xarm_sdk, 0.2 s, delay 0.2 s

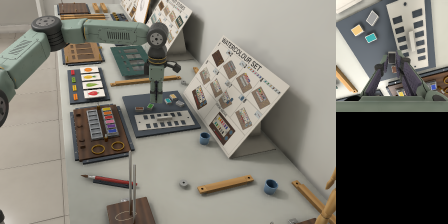R 758 188 78, 4 1 -100, -36 -93 -2, 18. Base. Camera 460 -692 667, 30 76 -58, 94 -32 7
arm.set_servo_cartesian([758.1, 187.8, 77.9, -178.6, -1.6, -20.9])
arm.set_gripper_position(130)
base.move(0.0, 0.0, 0.0)

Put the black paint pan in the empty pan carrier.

arm.set_servo_cartesian([695.7, 160.3, 80.9, -177.1, -3.3, -63.1])
arm.set_gripper_position(90)
base.move(-0.2, 0.1, 0.0)
